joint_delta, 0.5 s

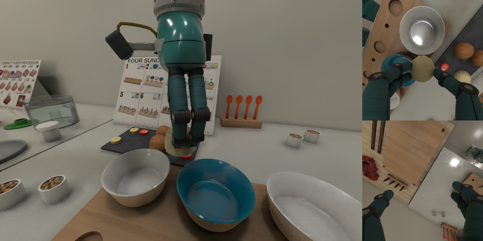R joints 62 135 -38 114 -62 89 70, 271 -503 347, 20 -17 -97, -47 85 -25, 112, tips 0 -65 145, 12 64 147, -12 63 147. L joints 105 51 -87 114 -78 77 112, 379 77 128, -1 -1 -100, 87 50 -1, 37, tips 0 28 145, 12 -26 146, -12 -27 146. Torso joints 486. Base. Head 16 22. Camera 198 25 220, 89 25 -37, 27 -96 0

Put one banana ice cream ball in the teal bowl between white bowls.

R500500501501500500501501t500500500i500500500m500500500 L493391488509455468618485t500491497i500507498m500508498
